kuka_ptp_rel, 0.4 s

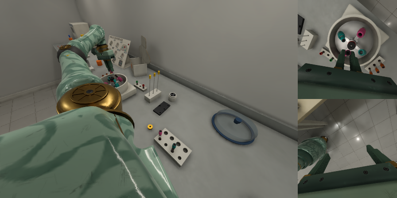R joints 91 31 80 94 48 132 8, 198 -677 196, 0 0 -100, 0 -100 0, 110. L joints 92 106 -77 46 144 -130 -150, 155 771 206, 8 -20 -98, -64 74 -20, 15. Torso joints 287. Base. Head 65 43. Camera 122 75 528, 31 66 -68, 91 -42 0

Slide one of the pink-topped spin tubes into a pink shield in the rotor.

L: PTP_REL {A1 0.33, A2 -0.46, A3 -0.81, A4 -0.73, A5 0.15, A6 0.34, A7 -0.78}
L: GRIP(10.3)
